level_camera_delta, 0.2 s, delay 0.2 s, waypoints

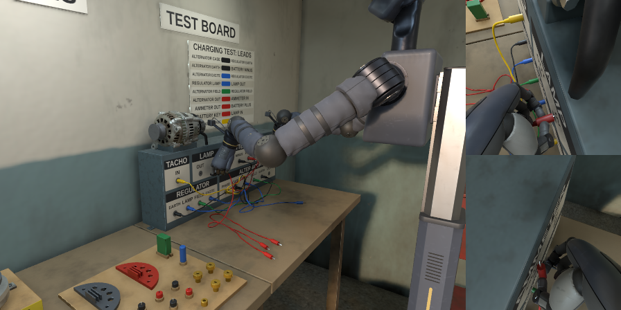R 150 323 1503, -67 73 -16, 45 57 69, 1, tips 19 35 106, 19 57 108, 7 45 62, -10 43 55, -22 42 50. L -61 329 1213, -8 73 68, 47 -58 67, 0, tips 19 -36 106, 18 -57 108, 7 -45 63, -10 -43 55, -22 -42 50. Base. Camera 496, 0 21 98, 100 0 0

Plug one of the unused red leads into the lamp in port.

R498502502500499500499t501511495i503488492m500500500r500500500l500500500 L492497505501499500499t502476483i506524480m500500500r500500500l500500500 B500500500
